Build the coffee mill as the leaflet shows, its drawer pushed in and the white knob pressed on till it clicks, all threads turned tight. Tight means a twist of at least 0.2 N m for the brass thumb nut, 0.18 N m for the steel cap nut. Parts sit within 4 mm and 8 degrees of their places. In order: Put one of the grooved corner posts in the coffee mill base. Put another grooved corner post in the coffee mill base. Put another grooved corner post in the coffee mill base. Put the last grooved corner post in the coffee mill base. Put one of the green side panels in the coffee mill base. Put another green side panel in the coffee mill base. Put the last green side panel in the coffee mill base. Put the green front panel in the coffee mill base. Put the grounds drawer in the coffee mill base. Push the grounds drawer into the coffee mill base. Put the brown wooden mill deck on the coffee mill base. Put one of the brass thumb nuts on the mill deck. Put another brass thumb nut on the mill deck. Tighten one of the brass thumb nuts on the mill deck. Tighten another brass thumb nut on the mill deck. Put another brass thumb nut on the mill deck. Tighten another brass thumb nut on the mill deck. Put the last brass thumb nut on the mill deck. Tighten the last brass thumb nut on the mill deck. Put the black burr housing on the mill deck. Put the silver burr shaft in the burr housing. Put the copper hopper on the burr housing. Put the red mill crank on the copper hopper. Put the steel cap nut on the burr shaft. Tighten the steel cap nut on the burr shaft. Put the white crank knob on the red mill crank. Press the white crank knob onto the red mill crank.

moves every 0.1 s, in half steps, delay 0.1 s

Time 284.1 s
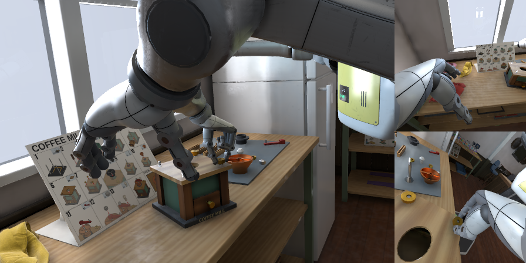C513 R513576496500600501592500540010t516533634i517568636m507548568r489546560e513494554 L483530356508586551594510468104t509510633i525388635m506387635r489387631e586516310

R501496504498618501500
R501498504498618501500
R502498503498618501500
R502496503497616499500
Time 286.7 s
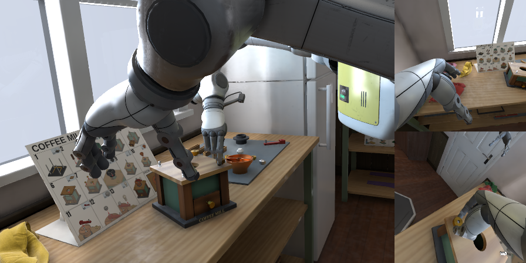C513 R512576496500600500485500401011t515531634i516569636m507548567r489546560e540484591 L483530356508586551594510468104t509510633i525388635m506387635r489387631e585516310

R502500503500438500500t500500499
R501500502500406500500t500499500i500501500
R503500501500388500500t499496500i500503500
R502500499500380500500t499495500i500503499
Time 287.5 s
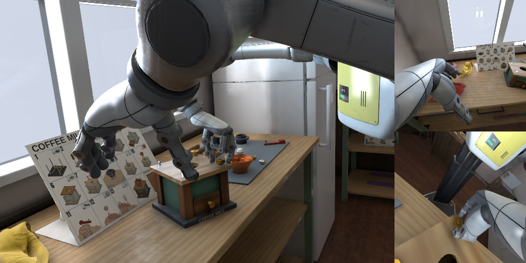C513 R513576496500600499596499470019t515526634i516574635m507547571r489544563e523499575 L483530356508586550594510468104t509510633i525388635m506387635r489387631e585516310

R501500502504378502500m499500507r500499506
R501498502503378501500m500500502
R501498502501380502500m500500502e471472416
R502498503502380503500m500500502
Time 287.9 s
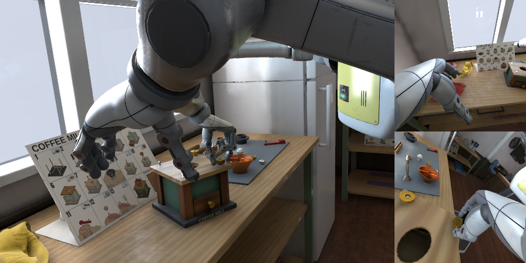C513 R513576496501600498583500556018t515527634i516575635m507547577r489543571e514496556 L483530356508586551594510468104t509510633i525388635m506387635r489387631e586516310

R501498504502380503500
R499498503502380503500m500500502
R499500503502380503500m500500502e497456466
R501500504501380502500m500500501
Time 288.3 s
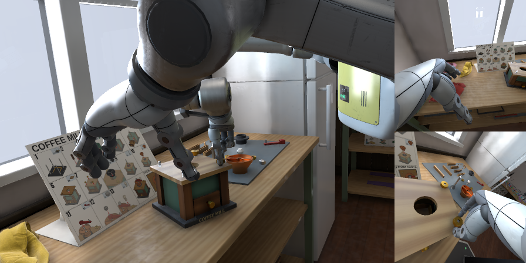C513 R513576496501600499508501600018t515527634i516575635m507547579r489543571e511489545 L483530356508586551594510468104t509510633i525388635m506387635r489387631e586516310

R501498502501380502500
R501496502499380503500
R501496502498380501500e523446535
R502498503498380501500
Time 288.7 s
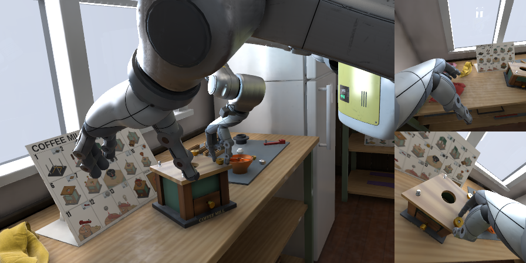C513 R512576496500600500427500568018t515527634i516575635m507547580r489543571e513479545 L483530356508586551594510468104t509510633i525388635m506387635r489387631e585516310

R502498503498382501500
R502498503498382501500e553450587
R502498503498386501500
R504496502499394498500
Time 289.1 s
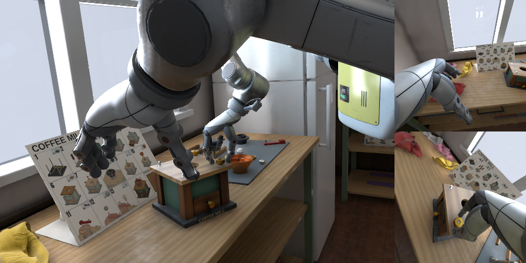C513 R512576496500600501401500487018t515527634i516575635m507547580r489543571e521468559 L483530356508586551594510468104t509510633i525388635m506387635r489387631e585516310

R504496502499408498500e555480572
R502496503497426499500e544500562
R499498506496456501500
hold
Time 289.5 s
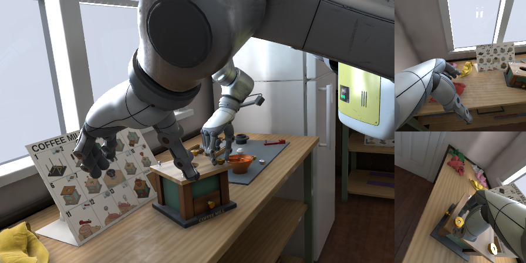C513 R513576496499600501427500432018t515527634i516575635m507547580r489543571e532463574 L483530356508586551594510468104t509510633i525388635m506387635r489387631e585516310

hold
hold
hold
hold
Rt500502500i500499500
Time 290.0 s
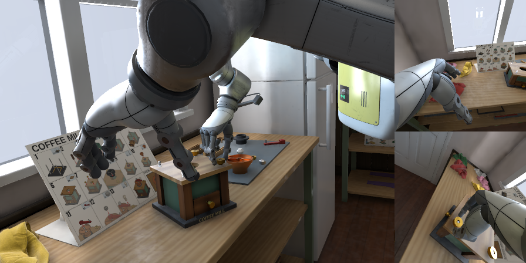C513 R512576496500600500429500430018t515527634i516575635m507547580r489543571e533463575 L483530356508586551594510468104t509510633i525388635m506387635r489387631e585516310

Rt501503500i500497500
hold
Rt501503500i500497500
Ri500497500
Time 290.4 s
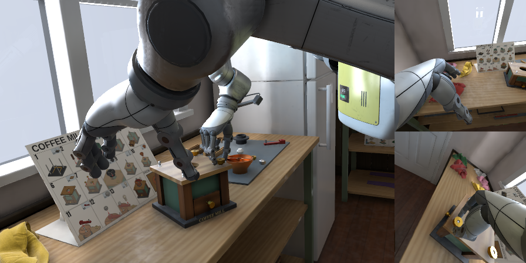C513 R512576496500600500428500430014t515529634i517573635m507547580r489543571e533463575 L483530356508586551594510468104t509510633i525388635m506387635r489387631e585516310

Rt500502500i499497500
Rt500498500i500497500
Ri500496500
Rt500499500i500499500
Rt500506499i500495499m500500499
Rt501512498i502490497m500500497r500500497
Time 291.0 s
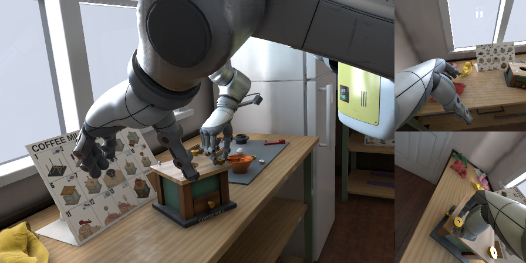C513 R512576496500600500428500430013t515529634i516569635m507547580r489543571e533463575 L483530356508586551594510468104t509510633i525388635m506387635r489387631e585516310

Rt501514497i502487496m500500496
R503500501500510500500t501512497r500500497
R503500498500534500500t501513497i502487496m500500497r500500497
R503500498500554500500t501513497m500500497r500500497
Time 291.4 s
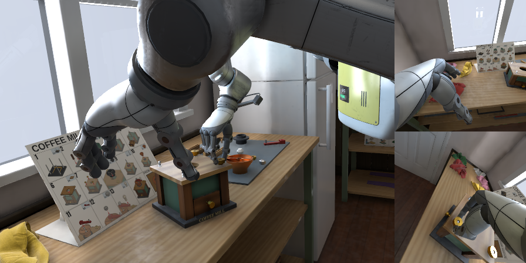C513 R512576496500600500426500432009t516532634i517568635m507547576r489543568e533464575 L483530356508586551594510468104t509510633i525388635m506387635r489387631e585516310

R503500498500564500500t501514496m500500497r500500497
R503500498500576500500t501514496m500500497r500501497e455542458
R503500498500596500500t501514496m500500497r500501497
R503500498501610502500t501514496m500500497e432552409
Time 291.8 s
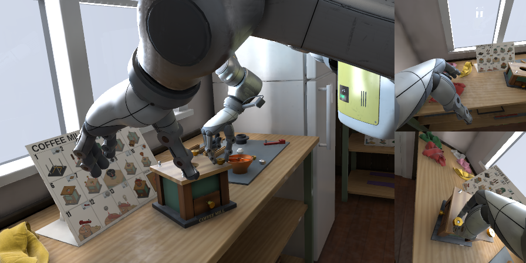C513 R512576496501600500404500473009t515532634i517568635m507547573r489544564e527472572 L483530356508586550594510468104t509510633i525388635m506387635r489387631e585516310

R503500498501614502500t501513496m500500497r500501498
R503500498501616502500t501513496m500501498
R503500498503616501500t501513496m500501498r500502499e461548420
R503498498502616499500t501513497m500501499e473510420
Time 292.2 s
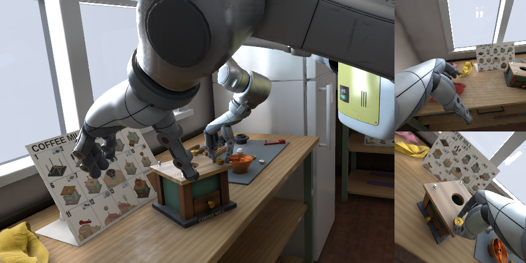C513 R512576496500600499415501553009t516532634i517568635m507547569r489545561e515484555 L483530356508586550594510468104t509510633i525388635m506387635r489387631e585516310

R503498498500616500500t501512497r500501499e483494435
R503498498501618502500t501512497i502486496e490492456
R502498499500618500500t501511497i502486496e495508482
R500498500500616500500t501511497
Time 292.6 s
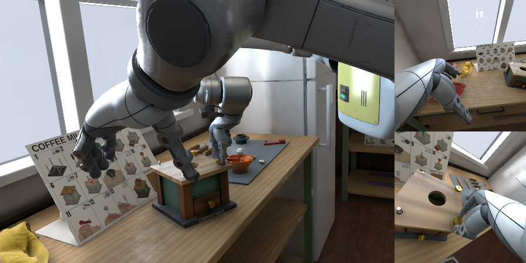C513 R513576496499600500485500599009t516533634i517569635m507548568r489546560e511485542 L483530356508586551594510468104t509510633i525388635m506387635r489387631e585516310

R500498500499616498500t501510497
R502498499499618498500t501511497i502485495
R503500501498616501500t501510497e514530558
R503498501498614501500t501511497
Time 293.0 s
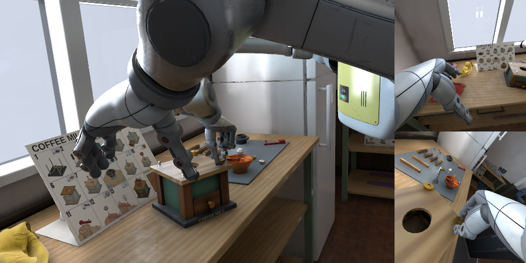C513 R513576496500600500566500575009t516533634i517569635m507548568r489546560e511491548 L483530356508586551594510468104t509510633i525388635m506387635r489387631e586516310

R502498499497616499500t501511497i501486496e530534581
R502498499497616499500t501512497
R501498502498614501500t501512497
R503500501498614501500t501512497
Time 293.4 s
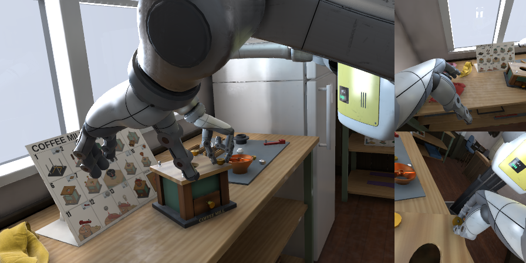C513 R512576496500600500600500498010t516532634i517568635m507548568r489546560e518497565 L483530356508586551594510468104t509510633i525388635m506387635r489387631e586517310

R503500501498614501500t501513496
R501498502497614499500t501514496
R501498502497616499500t501514496i502488497
R501500502498612501500t502514496e557468556
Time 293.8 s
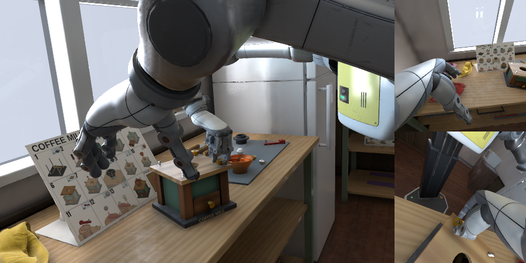C513 R512576496500600501564501424010t515531634i517567635m507548568r489546560e530497583 L483530356508586551594510468104t509510633i525388635m506387635r489387631e585517310

R503500501498604501500t502514496e540442531
R503498501498592501500t501514496
R503498501498556501500t501514496
R504498499498520501500t501515496
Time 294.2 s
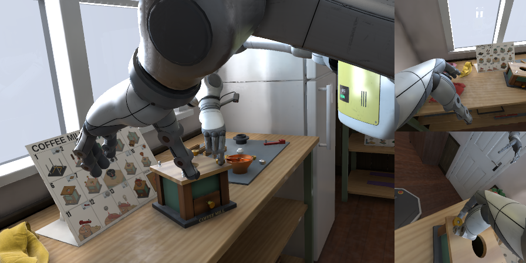C513 R512576496501600500492500400010t515531634i517567635m507548568r489546560e539485591 L483530356508586551594510468104t509510633i525388635m506387635r489387631e585516310

Rt501515496i501489496
hold
Rt501512497i501492497
R504500502t501504499i501497499
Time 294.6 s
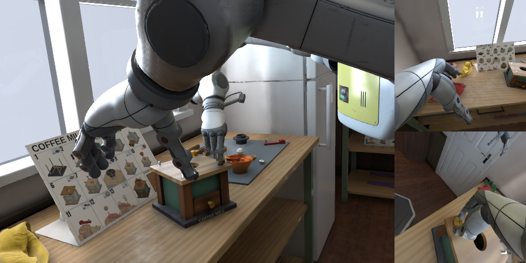C513 R512576496500600499483499402010t515531634i517567635m507548568r489546560e540483591 L483530356508586551594510468104t509510633i525388635m506387635r489387631e585516310

R504500502501494502500t500499500i501500500
R504500502501486502500
R504502502500472500500t500499500i500501500
R504502502502438499500t500499500
